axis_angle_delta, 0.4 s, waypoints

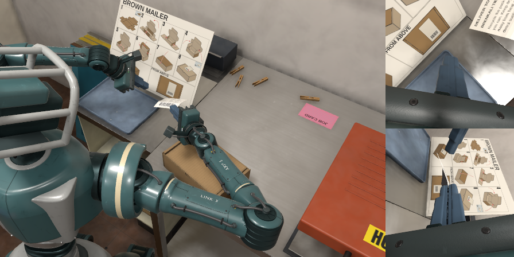R 399 -255 155, 78 59 -18, 26 -6 96, 0. L 507 -132 146, 36 -50 -79, -93 -15 -33, 0. Base. Camera -450 -447 1041, 66 10 -75, 15 -99 0

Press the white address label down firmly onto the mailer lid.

right position: 0.0 -0.2 0.0; gripper: 0.2
left position: 0.0 0.0 0.0
base: -1.2 0.4 -8.1
